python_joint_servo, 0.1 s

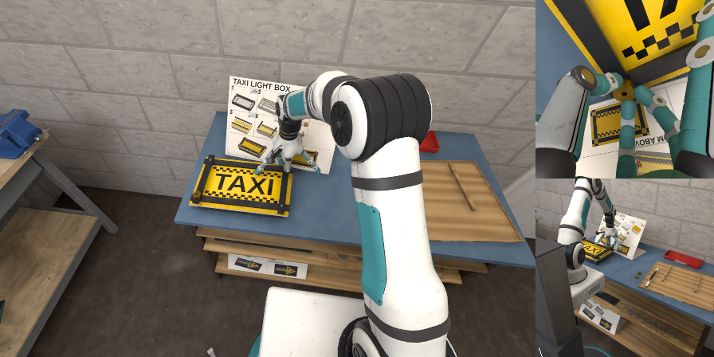R joints -21 39 91 0 49 13, 609 215 87, 0 -1 -100, 99 15 0, 20, tips 0 -17 146, 103 -33 138, 14 11 146, -8 18 146, -107 -35 134. Torso joints 718. Base. Head 8 53. Camera 16 199 796, 59 8 -80, 14 -99 0
arm.servo_j([-0.374, 0.689, 1.589, -0.008, 0.859, 0.225])
arm.gripper.move(0.020)
arm.move_thumb(0.000, -0.017, 0.146)
arm.move_index(0.103, -0.033, 0.138)
arm.move_middle(0.014, 0.011, 0.146)
arm.move_ring(-0.008, 0.018, 0.146)
arm.move_little(-0.107, -0.035, 0.134)
torso.move(0.718)
base.move(0.000, 0.000, 0.000)
head.move(0.140, 0.926)

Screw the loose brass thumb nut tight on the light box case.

arm.servo_j([-0.370, 0.684, 1.595, 0.000, 0.853, 0.670])
arm.gripper.move(0.004)
arm.move_thumb(0.000, -0.002, 0.137)
arm.move_index(0.102, -0.033, 0.138)
arm.move_middle(0.000, 0.004, 0.138)
arm.move_ring(-0.004, 0.001, 0.137)
arm.move_little(-0.101, -0.033, 0.139)
head.move(0.138, 0.926)
